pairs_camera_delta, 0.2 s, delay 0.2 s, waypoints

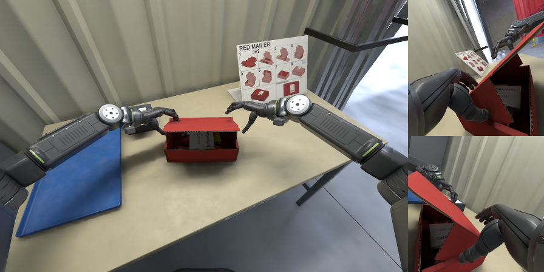R 117 -54 615, -57 56 60, -61 -78 14, 79, tips 13 -7 104, 17 85 105, 4 85 105, -11 86 103, -23 83 89. L -122 -37 629, 58 53 62, -58 80 -13, 55, tips 12 -6 104, 18 -73 106, 4 -73 105, -11 -73 102, -23 -75 92. Base. Head 0 47. Camera 1336, 0 -68 -73

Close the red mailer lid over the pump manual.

R: position x=+8 y=-25 z=-78 rotation rx=+7.4 ry=+7.7 rz=+3.8 grip=+2 thumb thumb_x=+0 thumb_y=-4 thumb_z=-1 index index_x=+0 index_y=+4 index_z=-1 middle middle_x=+0 middle_y=+4 middle_z=+0 ring ring_x=+0 ring_y=+5 ring_z=-1 little little_x=-1 little_y=+5 little_z=-3 | L: position x=+0 y=+1 z=+0 rotation rx=-0.1 ry=-0.1 rz=+0.0 grip=-3 thumb thumb_x=+2 thumb_y=-1 thumb_z=+0 index index_x=+0 index_y=+3 index_z=-1 middle middle_x=+0 middle_y=+1 middle_z=+0 ring ring_x=+0 ring_y=+0 ring_z=+0 little little_x=+0 little_y=+0 little_z=+0 | base forward=+0 left=+0 turn_left=+0.0 | head pan=-0.1 tilt=+0.0
